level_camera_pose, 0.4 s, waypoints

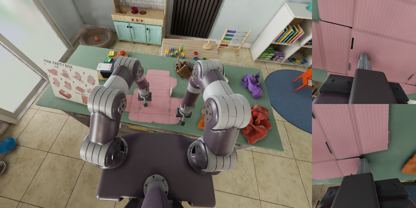R 180 825 323, 0 100 1, 100 0 -7, 0. L -79 826 449, 0 100 0, 100 0 -6, 0. Base. Head 3 62. Camera 841, 0 88 47, 100 0 0
R545706331500600501600500493000 L480706362500600500600500494000 B500500500 E500500

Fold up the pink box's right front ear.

R540697331500600500600500492000 L480708362500600500600500494000
